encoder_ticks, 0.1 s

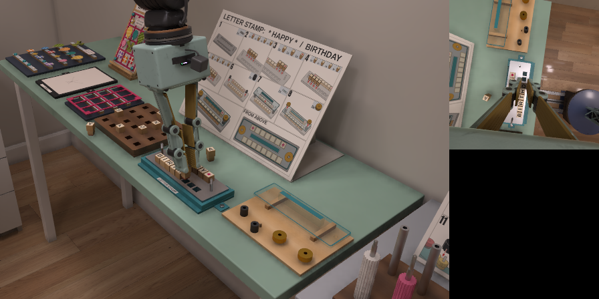R joints 14 47 104 -27 28 99, 777 -263 81, 0 -22 -98, -100 0 0, 16. Torso joints 146. Camera 269 -940 615, 57 64 -52, 76 -65 4
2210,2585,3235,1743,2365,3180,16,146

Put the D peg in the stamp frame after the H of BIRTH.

2210,2597,3237,1730,2352,3194,12,146
